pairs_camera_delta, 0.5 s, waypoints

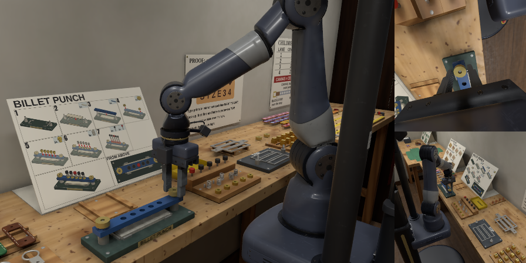R -56 140 806, -3 97 25, 77 18 -61, 35. Base. Camera 413, 3 -97 -26

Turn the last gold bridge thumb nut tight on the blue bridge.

position x=+0 y=+0 z=+0 rotation rx=+2.2 ry=-61.4 rz=-15.9 | base forward=+0 left=+0 turn_left=+0.0
